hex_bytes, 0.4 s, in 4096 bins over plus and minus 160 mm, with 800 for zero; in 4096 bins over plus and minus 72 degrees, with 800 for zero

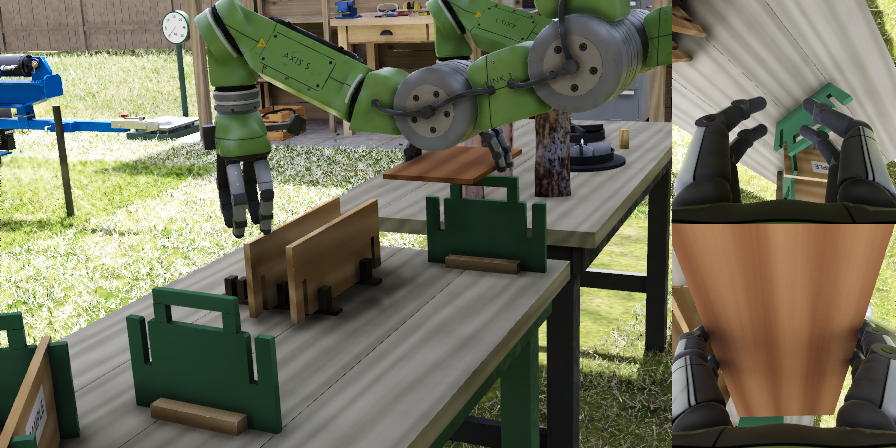R 186 359 1662, 0 100 0, 88 0 -47, 126, tips 19 -84 140, 18 84 140, -18 84 140, -18 -84 140. L -140 339 1291, 0 100 0, 30 0 -95, 39, tips 18 27 147, 18 -27 146, -18 -28 146, -18 27 147. Base. Camera 583, -2 26 96, 100 6 0

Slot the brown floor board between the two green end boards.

8008008008008008000008008008008008008008008008008008008006C28BE81D7FB80B472B10800800800800800800800800800800800800800800800
